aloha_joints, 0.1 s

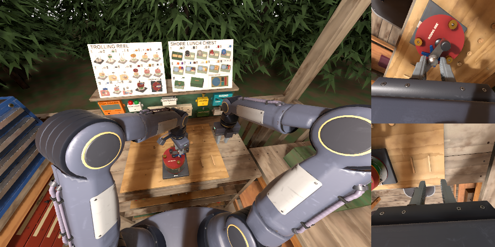R joints -11 13 -9 104 -20 65 11, 415 -249 214, 0 0 -100, 0 -100 0, 31. L joints -50 40 -19 94 -6 60 154, 416 -28 176, 0 0 -100, 89 45 0, 28. Torso joints 566. Base. Camera 54 -12 723, 71 -10 -70, -14 -99 0
[-0.870, 0.694, -0.328, 1.635, -0.097, 1.040, 2.690, 0.26, -0.188, 0.232, -0.158, 1.818, -0.351, 1.132, 0.193, 0.28, 0.566, 0.000, 0.000, 0.000]

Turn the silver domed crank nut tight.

[-0.842, 0.688, -0.288, 1.634, -0.127, 1.044, 2.547, 0.00, -0.188, 0.232, -0.158, 1.818, -0.351, 1.132, 0.193, 0.28, 0.566, 0.000, 0.000, 0.000]
